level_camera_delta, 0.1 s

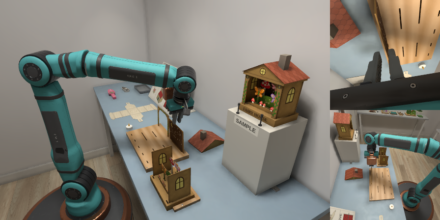R 38 440 795, -14 95 30, -91 0 -42, 15. Camera 587, -2 44 90, 100 3 0

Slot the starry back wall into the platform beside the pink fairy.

R500504500
